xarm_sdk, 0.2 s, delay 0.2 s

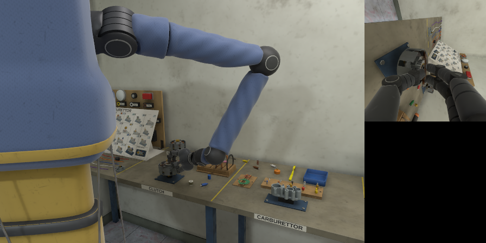R 468 -410 112, 80 49 -35, 30 19 94, 0, tips 0 -10 176, 15 10 177, -15 9 177. Base. Camera -862 -371 632, 97 -7 -22, -8 -100 -4
arm.set_servo_cartesian([467.8, -409.8, 111.7, 110.7, 0.1, 121.6])
arm.set_gripper_position(0)
arm.move_thumb(0.0, -10.4, 175.6)
arm.move_index(15.2, 9.8, 177.4)
arm.move_middle(-15.2, 9.5, 177.4)
base.move(0.0, 0.0, 0.0)

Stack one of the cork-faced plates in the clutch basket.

arm.set_servo_cartesian([466.9, -410.8, 113.4, 110.7, 0.1, 121.7])
arm.set_gripper_position(27)
arm.move_thumb(0.0, -14.8, 175.9)
arm.move_index(15.2, 14.1, 177.7)
arm.move_middle(-15.2, 13.8, 177.8)
